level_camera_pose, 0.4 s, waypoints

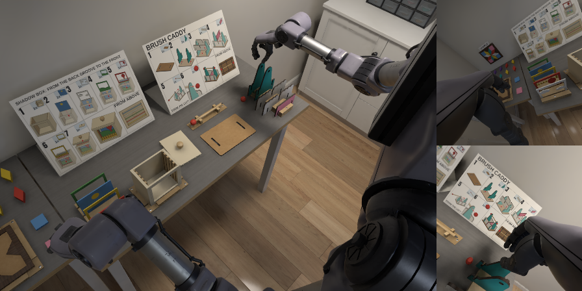R 211 792 1070, -4 100 3, -73 -5 68, 19, tips 15 30 124, 22 64 125, 5 64 125, -11 40 66, -27 37 59. L -259 738 272, 0 100 0, 86 0 -51, 96, tips 15 12 123, 26 -105 124, 5 -106 125, -16 -106 122, -40 -102 103. Base. Camera 1828, 4 79 61, 100 -5 0
R553698517496600503427495568019t500500500i500500500m500500500r500500500l500500500 L435684318500600500586500449096t500500500i500500500m500500500r500500500l500500500 B500500500

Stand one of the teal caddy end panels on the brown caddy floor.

R557704527496600504430494571020i500501500m500501500
